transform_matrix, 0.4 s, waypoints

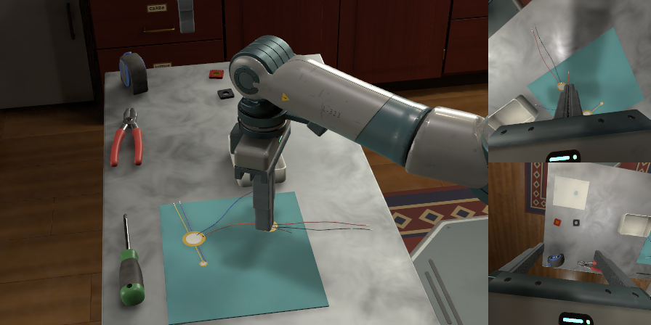R 732 -103 179, 0 0 -100, 0 100 0, 128. L 655 339 31, 1 0 -100, 42 91 1, 1. Camera 790 1270 813, -9 -81 -58, -99 13 -3
right matrix: -1.000 0.001 -0.001 0.732 0.001 1.000 -0.002 -0.103 0.001 -0.002 -1.000 0.179; gripper: 0.128
left matrix: -0.909 0.417 0.005 0.655 0.417 0.909 0.004 0.339 -0.003 0.006 -1.000 0.031; gripper: 0.001

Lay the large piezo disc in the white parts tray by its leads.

right matrix: -1.000 0.001 0.000 0.733 0.001 1.000 -0.001 -0.103 0.000 -0.001 -1.000 0.179
left matrix: -0.969 -0.246 0.000 0.659 -0.246 0.969 -0.006 0.287 0.002 -0.006 -1.000 0.030; gripper: 0.004
